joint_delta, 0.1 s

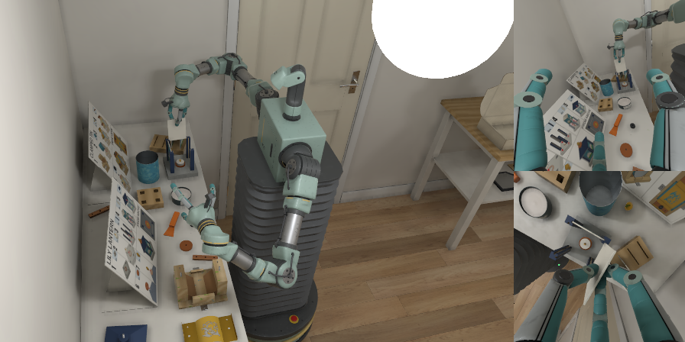R joints 78 83 -71 118 -123 105 -90, 399 -425 239, 16 7 -98, 4 -100 -7, 0, tips 0 -9 147, 5 5 146, -5 5 145. L joints 25 44 4 110 -83 89 -149, 440 203 368, 17 -98 -7, -96 -18 22, 142, tips 0 82 147, 71 -41 147, -71 -41 147. Torso joints 458. Base. Camera 625 1348 1491, -26 -72 -65, -96 27 9

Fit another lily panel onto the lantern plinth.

R493510502520498484537516t500520488i478486483m520486484 L501500499499500500499500 B500500500
